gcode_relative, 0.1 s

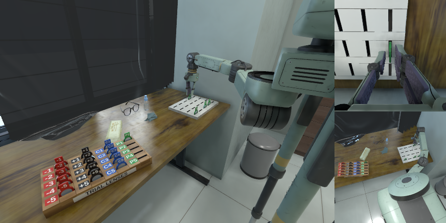R 690 -484 68, 0 0 -100, 99 -10 0, 18. Base. Camera 237 523 451, 49 -75 -44, -83 -55 2

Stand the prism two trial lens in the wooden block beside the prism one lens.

G91 G1 X-0.2 Y0.1 Z-1.6 A0.0 B0.0 C0.0 S0.0
